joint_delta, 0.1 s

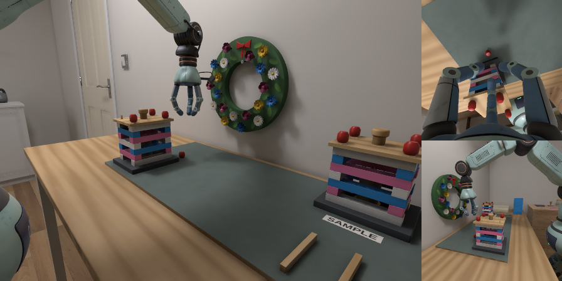R joints -13 36 74 -5 67 154, 550 115 174, -8 -7 -99, -75 -65 11, 31, tips 0 -24 147, 21 12 147, -20 12 147. Torso joints 268. Base. Camera 53 -525 283, 67 70 -25, 73 -69 1

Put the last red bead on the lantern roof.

R502521521506461568501t500501500i500500500m500500500 B500500500
